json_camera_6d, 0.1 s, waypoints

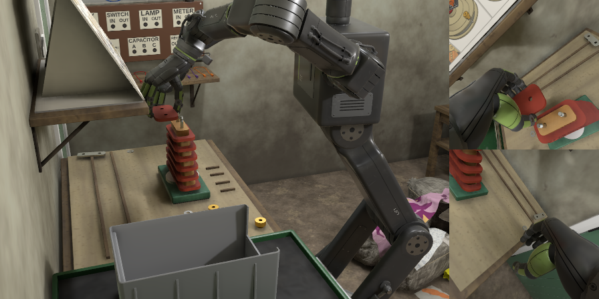R -172 -120 1576, 1 92 40, -74 27 -61, 42, tips 15 18 125, 21 74 125, 4 75 126, -13 76 122, -27 77 110. L -152 -100 1220, 2 92 40, 96 -12 24, 50, tips 16 -15 124, 21 -80 126, 4 -80 125, -13 -80 121, -28 -84 109. Base. Camera 630, -1 -92 -40
{"right": {"position": [-0.172, -0.120, 1.576], "rotation": [0.668, 0.294, -0.684, -0.744, 0.273, -0.610], "gripper": 0.042, "thumb": [0.015, 0.018, 0.125], "index": [0.021, 0.074, 0.125], "middle": [0.004, 0.075, 0.126], "ring": [-0.013, 0.076, 0.122], "little": [-0.027, 0.077, 0.110]}, "left": {"position": [-0.152, -0.100, 1.220], "rotation": [-0.273, -0.380, 0.884, 0.962, -0.123, 0.244], "gripper": 0.050, "thumb": [0.016, -0.015, 0.124], "index": [0.021, -0.080, 0.126], "middle": [0.004, -0.080, 0.125], "ring": [-0.013, -0.080, 0.121], "little": [-0.028, -0.084, 0.109]}, "base": [0.000, 0.000, 0.000]}

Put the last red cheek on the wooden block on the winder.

{"right": {"position": [-0.173, -0.120, 1.576], "rotation": [0.664, 0.289, -0.690, -0.748, 0.268, -0.608], "gripper": 0.042, "thumb": [0.015, 0.018, 0.125], "index": [0.021, 0.075, 0.126], "middle": [0.004, 0.075, 0.126], "ring": [-0.013, 0.076, 0.122], "little": [-0.027, 0.077, 0.110]}, "left": {"position": [-0.132, -0.112, 1.248], "rotation": [-0.262, -0.381, 0.886, 0.965, -0.118, 0.235], "gripper": 0.035, "thumb": [0.015, -0.040, 0.120], "index": [0.021, -0.065, 0.124], "middle": [0.004, -0.072, 0.124], "ring": [-0.013, -0.076, 0.121], "little": [-0.028, -0.083, 0.109]}, "base": [0.000, 0.000, 0.000]}
